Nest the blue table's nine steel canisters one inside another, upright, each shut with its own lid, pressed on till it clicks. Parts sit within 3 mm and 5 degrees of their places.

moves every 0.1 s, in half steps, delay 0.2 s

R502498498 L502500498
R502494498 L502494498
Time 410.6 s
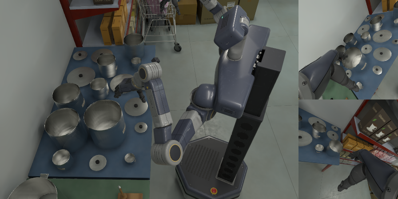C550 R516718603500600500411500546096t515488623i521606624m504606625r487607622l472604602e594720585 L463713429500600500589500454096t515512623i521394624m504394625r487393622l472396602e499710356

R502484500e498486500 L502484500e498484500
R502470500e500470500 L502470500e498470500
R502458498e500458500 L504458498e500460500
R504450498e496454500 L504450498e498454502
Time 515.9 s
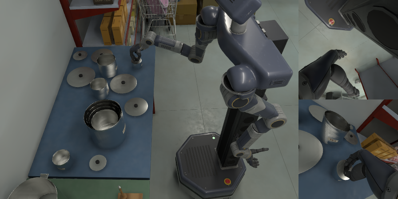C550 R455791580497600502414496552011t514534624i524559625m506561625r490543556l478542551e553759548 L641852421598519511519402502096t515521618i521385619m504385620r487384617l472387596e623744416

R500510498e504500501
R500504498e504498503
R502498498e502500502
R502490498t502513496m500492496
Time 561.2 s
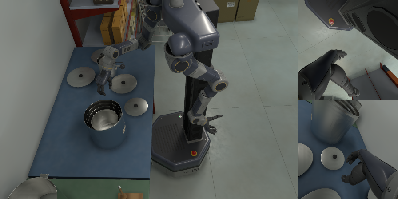C550 R413788498498600498444497417045t515517624i524577626m506577625r490540566l479539559e466759585 L587852483596519521518402504096t515521618i521385619m504385620r487384617l472387596e570744476

R506514449498494502500
R503506475
R501500494
hold
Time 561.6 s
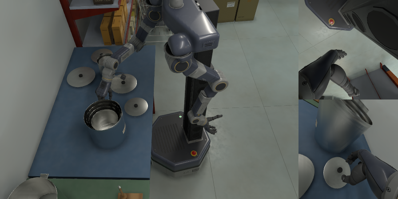C550 R414791486498600497448497414045t515517624i524577626m506577625r490540566l479539559e459757579 L587852483596519521518402504096t515521618i521385619m504385620r487384617l472387596e570744476

hold
hold
hold
R500500504
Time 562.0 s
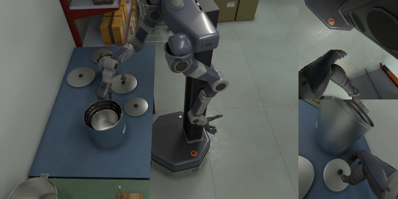C550 R414791486498600497448496415045t515517624i524577626m506577625r490540566l479539559e459757579 L587852483596519521518402504096t515521618i521385619m504385620r487384617l472387596e570744476

hold
R500498502
hold
hold
R504522501t500504500i500495500m500496500
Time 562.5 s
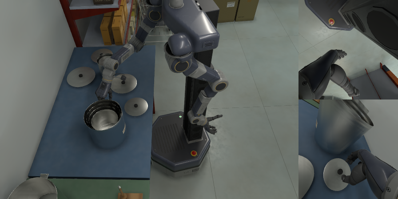C550 R414791486498600497448496415045t515517624i524577626m506577625r490540566l479539559e460757580 L587852483596519521518402504096t515521618i521385619m504385620r487384617l472387596e570744476

R506544503t500505500i500494500m500495500
R506546503t500505500i500494500m500495500
R502536502t500505500i500494500m500495500
R500526500t500504500i500494500m500495500
